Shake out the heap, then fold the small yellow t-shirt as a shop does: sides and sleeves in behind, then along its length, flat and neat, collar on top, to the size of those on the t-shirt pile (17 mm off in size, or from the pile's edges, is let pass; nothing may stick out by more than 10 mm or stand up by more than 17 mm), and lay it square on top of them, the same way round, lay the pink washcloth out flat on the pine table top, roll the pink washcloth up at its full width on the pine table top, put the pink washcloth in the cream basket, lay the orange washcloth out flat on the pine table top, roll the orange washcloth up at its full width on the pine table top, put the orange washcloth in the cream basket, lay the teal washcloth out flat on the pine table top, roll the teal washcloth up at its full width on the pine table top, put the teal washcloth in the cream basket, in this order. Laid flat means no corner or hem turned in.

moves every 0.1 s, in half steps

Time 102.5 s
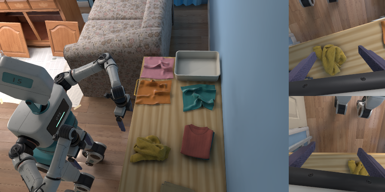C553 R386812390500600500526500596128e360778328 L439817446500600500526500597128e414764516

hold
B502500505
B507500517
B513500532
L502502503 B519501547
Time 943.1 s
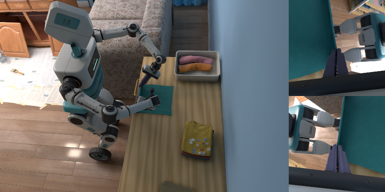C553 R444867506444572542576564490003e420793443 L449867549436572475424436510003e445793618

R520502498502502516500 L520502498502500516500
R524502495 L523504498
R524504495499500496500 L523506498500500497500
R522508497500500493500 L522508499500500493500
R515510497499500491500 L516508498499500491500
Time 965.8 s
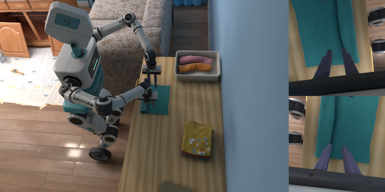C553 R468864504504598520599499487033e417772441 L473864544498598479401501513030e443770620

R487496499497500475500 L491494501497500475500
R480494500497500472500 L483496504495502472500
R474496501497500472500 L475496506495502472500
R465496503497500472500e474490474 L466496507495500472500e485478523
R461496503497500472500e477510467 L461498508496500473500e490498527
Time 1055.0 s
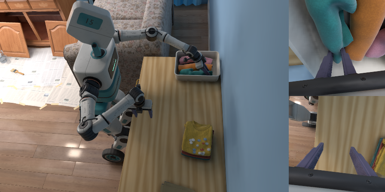C553 R462826458502599514599500487080e400769405 L577870573549587498504500600024e478792604

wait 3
L503500500502502499503
L506496498500502497500
L509494496499502496500
L513490493500502493497
L517490493500502493500
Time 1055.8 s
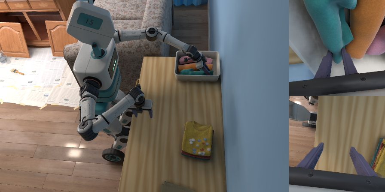C553 R462826458502599514599500487080e400769405 L579868572552585497506500600027e478792605

L519494492500502493496
L519498492500502493500
L519498492500502493500
L515498494499502496500
L511498495
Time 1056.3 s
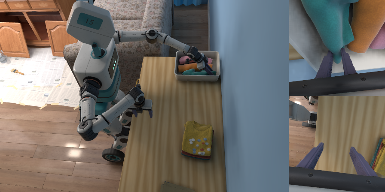C553 R462826458502599514599500487080e400769405 L584867570556583496508500600024e478794600

L506500498500500497500
hold
hold
hold
hold
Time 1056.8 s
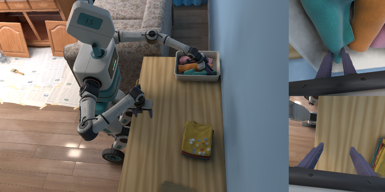C553 R462826458502599514599500487080e400769405 L585867569557582496508499600024e478794600

L499494498496500501496
L499490496491500501500
L498486494487500502496
L497484492482498503500
L495480489477498502500
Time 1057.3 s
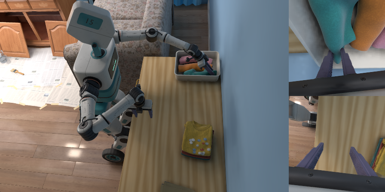C553 R462826458502599514599500487080e400769405 L584864568556582487507511599022e478793604

L495478489475498503500
L495478489477498502500
L493482487481498501500
L493488490484498502500
L495492493488498501500
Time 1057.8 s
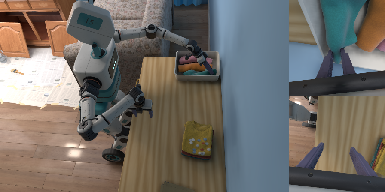C553 R462826458502599514599500487080e400769405 L582859565555579473504529596022e477792612

L498496497493500500500
L499498498
hold
hold
hold
L500504500
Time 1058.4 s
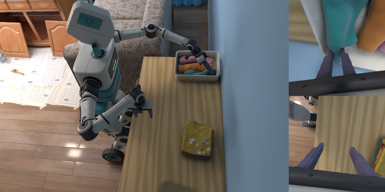C553 R462826458502599514599500487080e400769405 L582859565555578472504531595022e477792613

L500508500496500501500
L500512497493500500500
L500516500491498501500
L500518497490498503500
L502518499490500500500
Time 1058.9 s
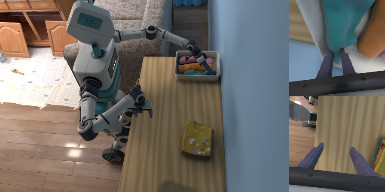C553 R462826458502599514599500487080e400769405 L582863564554577466503538592022e477796613

L500522497493500500500
L501522502493500500500
L501522502
L503520505
L503514505503500500500
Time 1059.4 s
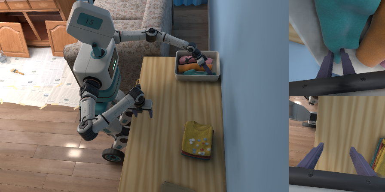C553 R462826458502599514599500487080e400769405 L583869565554575463504542591022e476801612

L505506511504500499500
L504504517506500498500
L505504521507500500500
L506502518
L504502512503500500500
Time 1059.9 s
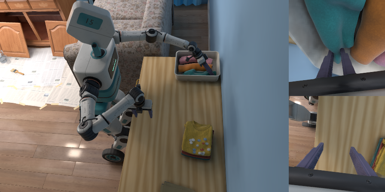C553 R462826458502599514599500487080e400769405 L584869569555577466504538593021e477801611

L501502509
L501502504
hold
hold
L500500497503500500517
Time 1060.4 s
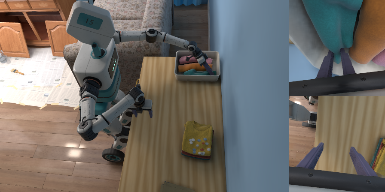C553 R462826458502599514599500487080e400769405 L584869570555577467504537593022e477801611

L500500497504500499500
L500500497504500499500
L499498498504500499500
hold
L500500500
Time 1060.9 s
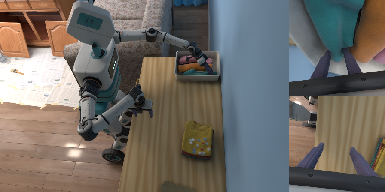C553 R462826458502599514599500487080e400769405 L584869569555578470504534594038e477800611

hold
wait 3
L500496500503500500514
L497492500507500500500
L497488500507500500500
L498488501504498499500
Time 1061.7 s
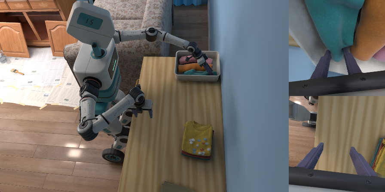C553 R462826458502599514599500487080e400769405 L584867569555579473504530595039e477798611

L498492501
L500498500502500499500
hold
L500500500
hold
hold
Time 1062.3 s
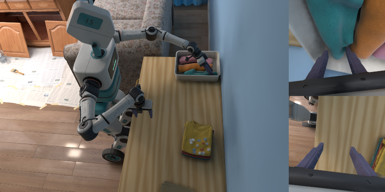C553 R462826458502599514599500487080e400769405 L584866569556579474504529596052e477797612

hold
hold
L497490502504500502500
L493480505507500503500
L489468505508500504500e500466507
L484462509511500505500e501454509
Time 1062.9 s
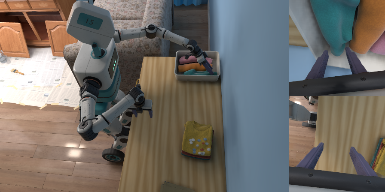C553 R462826458502599514599500487080e400769405 L582861570554581478503524597052e477792613

L478456511513500505500e501454512
L473456510514500510500
L467456509515500514500
L463458507513498518500
L457458506512498521500
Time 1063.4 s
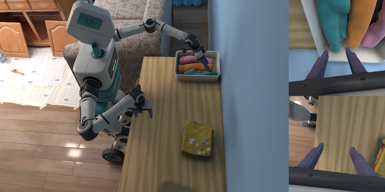C553 R462826458502599514599500487080e400769405 L573849573545589489500512599052e477781614

L453460507512498523500
L450464506512500523500
L450466506511500522500
L449470507510498520500
L446476507506496523500
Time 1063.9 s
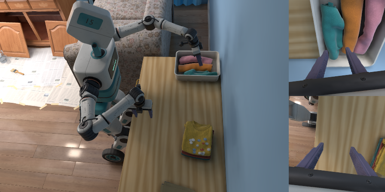C553 R462826458502599514599500487080e400769405 L560840575526597499497501600052e476773611

L444478508502496523500
L443480506498496521500
L447484508496496518500
L451488508496496518500
L460492506496498515500
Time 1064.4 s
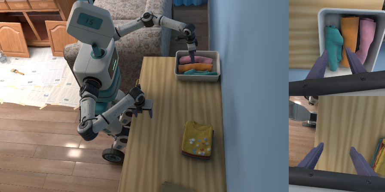C553 R462826458502599514599500487080e400769405 L545835577509600498494503600052e475769615

L471496504498498511500
L485498503
hold
hold
hold
L500502497500494500540
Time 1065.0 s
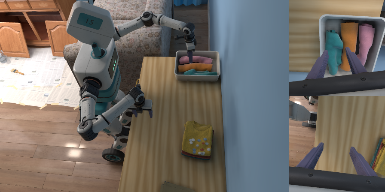C553 R462826458502599514599500487080e400769405 L543835578505600497493503600052e474769617

L504504495500486500540
L507508495500478503540
L507510495500472503540
L508512494501468502540
L508514494501464502523
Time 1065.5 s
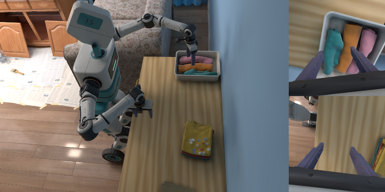C553 R462826458502599514599500487080e400769405 L544837576504600498471503596092e475770613

L508516494501462504500
L508516494501462504500
L507518493500462503500
L507518493501462502500
L508518494501462502500
